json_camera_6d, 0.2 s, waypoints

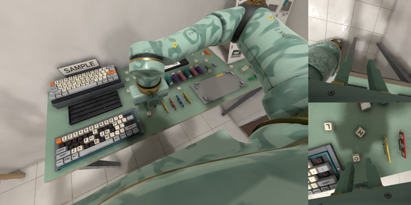R -15 11 425, 0 49 87, 94 -30 17, 23. L -504 197 255, 0 50 87, -41 -79 45, 30. Base. Head -24 60. Camera 440, 0 -50 -87
{"right": {"position": [-0.015, 0.011, 0.425], "rotation": [-0.347, -0.818, 0.458, 0.938, -0.305, 0.167], "gripper": 0.023}, "left": {"position": [-0.504, 0.197, 0.255], "rotation": [-0.910, 0.359, -0.207, -0.414, -0.790, 0.453], "gripper": 0.030}, "base": [0.000, 0.000, 0.000], "head": [-0.414, 1.050]}

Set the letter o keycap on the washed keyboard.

{"right": {"position": [-0.023, 0.029, 0.446], "rotation": [-0.319, -0.826, 0.465, 0.948, -0.271, 0.169], "gripper": 0.023}, "left": {"position": [-0.503, 0.197, 0.255], "rotation": [-0.910, 0.360, -0.206, -0.415, -0.790, 0.452], "gripper": 0.030}, "base": [0.000, 0.000, 0.000], "head": [-0.413, 1.048]}
